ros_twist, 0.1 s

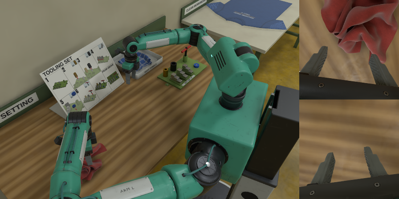R 608 -261 118, 0 10 -99, 1 -99 -10, 53. L 532 244 113, 1 1 -100, 66 -75 0, 76. Base. Camera 27 687 1023, 32 -65 -69, -90 -44 -1

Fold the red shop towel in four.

right_twist: {linear: {x: -0.071, y: 0.221, z: -0.011}, angular: {x: -0.13, y: -0.02, z: 0.21}}
right_gripper: {position: 0.057}
left_twist: {linear: {x: 0.001, y: -0.077, z: -0.023}, angular: {x: -0.05, y: 0.04, z: 1.30}}
left_gripper: {position: 0.076}
cmd_vel: {linear: {x: 0.000, y: 0.000}, angular: {z: 0.00}}
